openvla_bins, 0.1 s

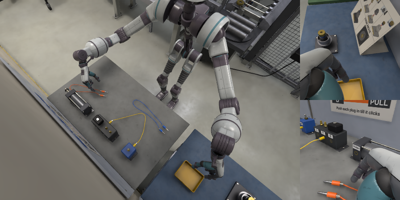R -441 -123 1374, 45 52 73, -27 86 -44, 50, tips 22 10 153, 22 105 154, 8 55 92. L 273 382 899, -57 47 68, -74 -64 -18, 50, tips 21 -10 153, 21 -106 155, 9 -55 93. Base. Camera 2110, 5 -44 -90

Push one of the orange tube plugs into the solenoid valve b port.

128 128 128 128 128 128 106 128 128 128 128 128 128 128 128 128 128 128 128 128 128 128 107 128 128 128 128 128 128 128 128 128 128 128 128
